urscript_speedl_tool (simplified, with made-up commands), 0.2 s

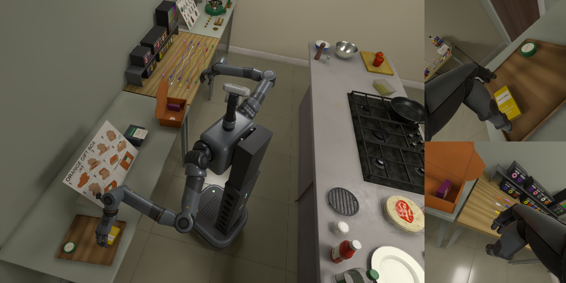R 32 1124 1468, 0 100 0, -88 0 47, 36, tips 17 21 123, 26 73 124, 6 73 125, -15 74 121. L -433 1225 377, -1 100 0, 32 0 95, 96, tips 17 13 122, 29 -104 124, 6 -107 125, -18 -107 121. Base. Camera 2161, 6 78 62, 100 -7 0

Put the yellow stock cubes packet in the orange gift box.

right: speedl(in_tool([0.000, 0.000, 0.000, 0.00, 0.00, 0.00]), a=5)
right: rq_move(160)
right: set_thumb([0.000, 0.000, 0.000])
right: set_index([0.000, 0.000, 0.000])
right: set_middle([0.000, 0.000, 0.000])
right: set_ring([0.000, 0.000, 0.000])
left: speedl(in_tool([0.002, 0.006, 0.098, 0.00, 0.00, 0.00]), a=5)
left: rq_move(0)
left: set_thumb([0.000, -0.007, -0.003])
left: set_index([0.000, 0.000, 0.000])
left: set_middle([0.000, 0.000, 0.000])
left: set_ring([0.000, 0.000, 0.000])
set_base([0.000, 0.000, 0.00])
